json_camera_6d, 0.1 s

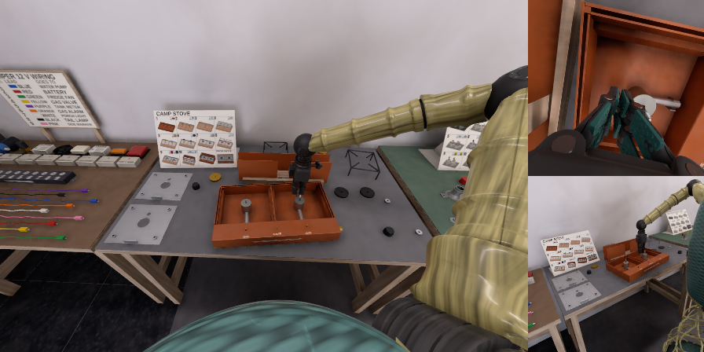R 149 61 845, 0 73 68, -4 68 -73, 5. Base. Head -18 43. Camera 693, 0 -74 -68
{"arm": {"position": [0.149, 0.061, 0.845], "rotation": [0.999, 0.022, -0.029, -0.036, 0.680, -0.733], "gripper": 0.005}, "base": [0.000, 0.000, 0.000], "head": [-0.312, 0.744]}

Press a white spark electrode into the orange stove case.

{"arm": {"position": [0.150, 0.065, 0.848], "rotation": [0.999, 0.023, -0.029, -0.037, 0.680, -0.732], "gripper": 0.000}, "base": [0.000, 0.000, 0.000], "head": [-0.312, 0.744]}
